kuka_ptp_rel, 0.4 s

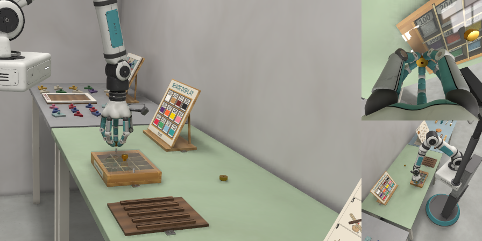R joints -41 45 121 0 14 -166, 377 274 935, 0 0 -100, -90 -45 0, 23, tips 0 -18 146, 18 -6 146, 12 17 146, -12 16 147, -17 -6 146. Torso joints 878. Base. Camera 515 -1425 1394, 5 98 -21, 100 -4 6

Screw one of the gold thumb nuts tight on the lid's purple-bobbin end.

PTP_REL {A1 0.01, A2 1.64, A3 -1.14, A4 -0.20, A5 -0.47, A6 0.03}
GRIP(8.0)
